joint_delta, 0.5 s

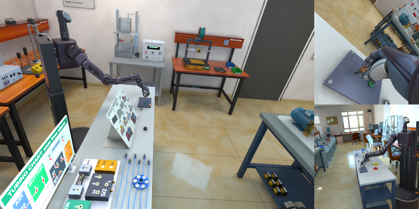R joints 37 21 6 57 -4 -67 25, 591 -409 65, -6 -1 -100, 77 -64 -4, 13, tips 11 29 105, 19 55 104, 3 54 104, -8 34 56, -18 33 50. Torso joints 741. Base. Camera -298 -1648 868, 56 66 -51, 79 -61 9

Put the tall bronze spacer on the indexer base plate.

R504492496418489579515487t501510497i499495498m501496499r500500500l500500500
